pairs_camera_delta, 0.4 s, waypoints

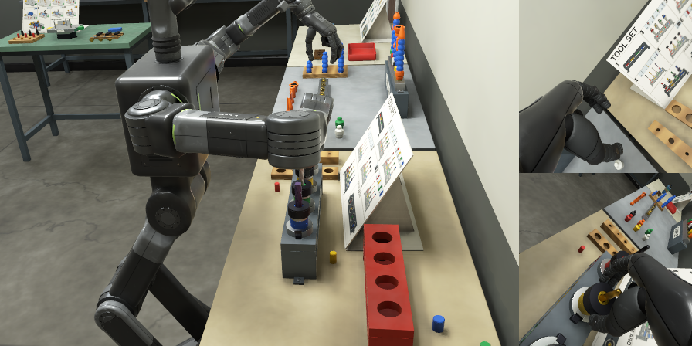R 119 -18 1456, 6 89 45, -9 -45 89, 51, tips 15 14 125, 24 79 125, 7 79 125, -10 40 66, -21 39 59. L 194 -357 1717, 7 88 46, -88 -16 44, 57, tips 15 -11 124, 24 -83 126, 6 -83 125, -10 -40 66, -22 -40 59. Base. Camera 832, -7 -88 -46

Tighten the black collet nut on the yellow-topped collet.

R: position x=+0 y=+1 z=+0 rotation rx=-3.0 ry=-43.0 rz=-21.8 grip=-1 thumb thumb_x=+0 thumb_y=+0 thumb_z=+0 index index_x=+0 index_y=-1 index_z=+0 middle middle_x=+0 middle_y=+0 middle_z=+0 ring ring_x=+0 ring_y=+0 ring_z=+0 little little_x=+0 little_y=+0 little_z=-1 | L: position x=+1 y=+1 z=+1 grip=+1 thumb thumb_x=+0 thumb_y=+1 thumb_z=+0 index index_x=+0 index_y=-1 index_z=+0 ring ring_x=+0 ring_y=+0 ring_z=+0 little little_x=+0 little_y=+0 little_z=+0 | base forward=+0 left=+0 turn_left=+0.0
